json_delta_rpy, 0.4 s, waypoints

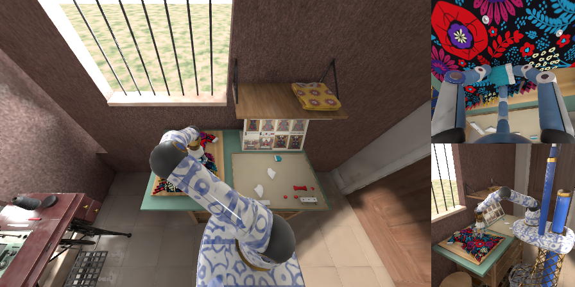R 472 261 77, -1 0 -100, 72 -69 0, 43, tips 0 -32 146, 24 14 146, -24 14 146. Base. Head 0 52. Camera 16 151 829, 62 0 -78, 0 -100 0

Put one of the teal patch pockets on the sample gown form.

{"arm": {"position": {"x": -1.3, "y": 0.5, "z": -8.8}, "rotation": {"roll": 0.5, "pitch": -0.5, "yaw": -0.5}, "grip": 0.19, "thumb": {"thumb_x": 0.0, "thumb_y": 2.5, "thumb_z": -0.6}, "index": {"index_x": -2.6, "index_y": -1.5, "index_z": -0.7}, "middle": {"middle_x": 3.2, "middle_y": -1.3, "middle_z": -0.6}}, "base": {"forward": 0.1, "left": -0.1, "turn_left": 0.0}, "head": {"pan": 0.1, "tilt": 0.0}}
